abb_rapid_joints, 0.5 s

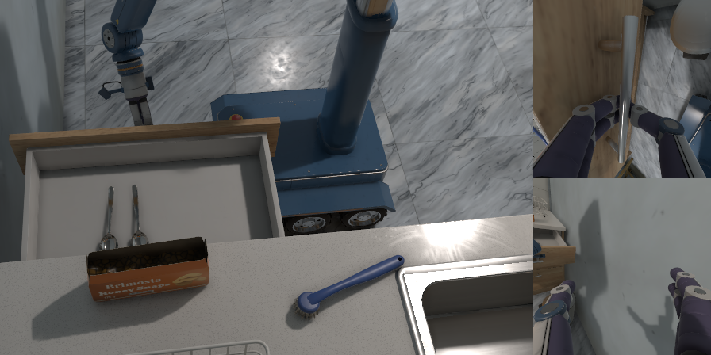R joints 152 46 111 81 -35 -82, 638 -239 355, 72 66 -23, 69 -62 37, 126, tips 0 -75 146, 12 74 147, -12 74 147. L joints 108 -9 85 -50 -52 144, 515 326 31, -16 67 -73, -1 -74 -68, 0, tips 0 7 143, 12 4 142, -12 1 144. Torso joints 735. Camera 479 1239 1308, -15 -51 -85, -99 14 9
T_ROB_R: MoveAbsJ [152.2,46.0,110.9,81.5,-35.0,-82.3], vmax, fine, tool0;
T_ROB_R: g_MoveTo 126.1;
T_ROB_R: Set_thumb [0.0,-74.9,145.6];
T_ROB_R: Set_index [11.5,73.7,146.7];
T_ROB_R: Set_middle [-11.5,73.7,146.7];
T_ROB_L: MoveAbsJ [107.5,-8.7,85.2,-50.2,-52.3,143.5], vmax, fine, tool0;
T_ROB_L: g_MoveTo 0.0;
T_ROB_L: Set_thumb [0.0,7.5,142.7];
T_ROB_L: Set_index [11.5,3.5,142.4];
T_ROB_L: Set_middle [-11.5,1.0,143.8];
Set_torso [734.7];

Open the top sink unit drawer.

T_ROB_R: MoveAbsJ [152.1,46.1,110.9,81.5,-35.1,-82.3], vmax, fine, tool0;
T_ROB_L: MoveAbsJ [108.7,-9.0,86.1,-49.3,-52.3,143.1], vmax, fine, tool0;
T_ROB_L: Set_thumb [0.0,13.9,143.2];
T_ROB_L: Set_index [11.5,-4.3,143.1];
T_ROB_L: Set_middle [-11.5,-6.1,144.7];
